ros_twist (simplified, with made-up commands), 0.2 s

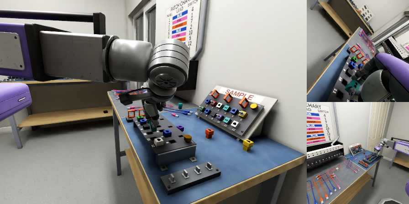R 585 -89 97, 17 20 -97, -11 98 18, 14, tips 15 33 121, 23 62 123, 6 61 122, -8 28 64, -17 31 57. Base. Camera 488 -483 285, 23 93 -29, 97 -24 2

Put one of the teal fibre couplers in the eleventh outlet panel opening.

twist: {linear: {x: 0.001, y: -0.034, z: -0.040}, angular: {x: 0.02, y: 0.00, z: 0.13}}
gripper: {position: 0.000}
thumb: {thumb_x: 0.000, thumb_y: 0.000, thumb_z: 0.000}
index: {index_x: 0.000, index_y: 0.000, index_z: 0.000}
middle: {middle_x: 0.000, middle_y: 0.000, middle_z: 0.000}
ring: {ring_x: 0.000, ring_y: 0.000, ring_z: 0.000}
little: {little_x: 0.000, little_y: 0.000, little_z: 0.000}
cmd_vel: {linear: {x: 0.000, y: 0.000}, angular: {z: 0.00}}
